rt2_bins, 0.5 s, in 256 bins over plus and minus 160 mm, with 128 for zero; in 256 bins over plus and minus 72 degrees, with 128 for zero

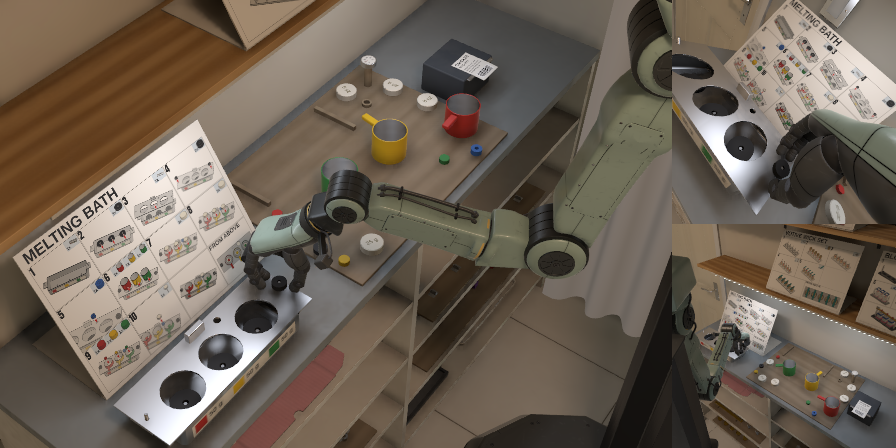R 631 -56 76, 0 0 -100, 97 -26 0, 40, tips 19 27 148, 31 86 150, 8 86 150, -14 48 79. Base. Camera 479 1080 1422, 3 -69 -72, -100 -4 0

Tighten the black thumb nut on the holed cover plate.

0 128 128 129 128 128 170 167 128 128 128 128 128 128 128 128 128 128 128 128 128 128 128
